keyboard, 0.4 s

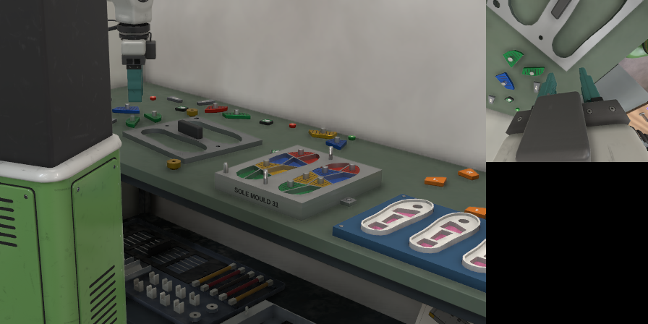R -229 431 1674, 0 100 -1, 7 -1 -100, 47. Base. Camera 531, 0 33 94, 100 -1 0

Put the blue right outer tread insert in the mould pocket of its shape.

> a96 f4 w46 e3
